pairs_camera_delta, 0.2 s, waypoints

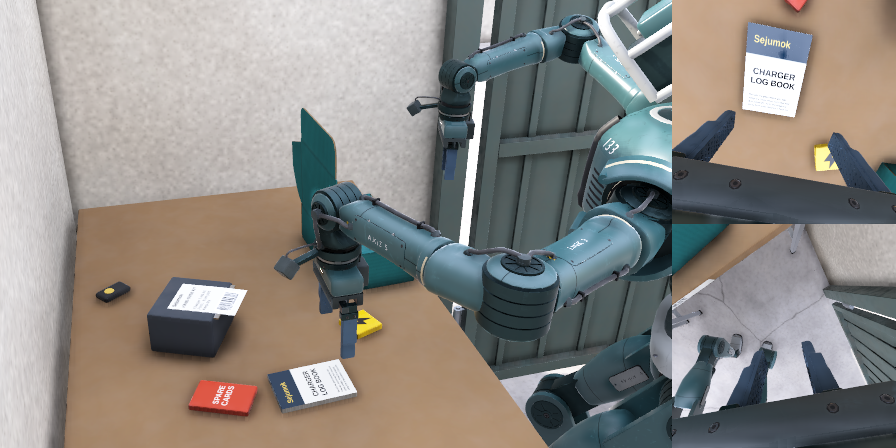R 245 -119 1593, -2 88 47, 2 -47 88, 41. L 1 160 1129, -1 88 47, -28 -45 85, 108. Base. Camera 756, 1 -89 -47

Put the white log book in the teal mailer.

R: position x=+0 y=+0 z=+0 rotation rx=+0.0 ry=+0.0 rz=-0.1 | L: position x=-29 y=+40 z=-9 rotation rx=-0.3 ry=-2.0 rz=-0.6 | base forward=+0 left=+0 turn_left=+0.0
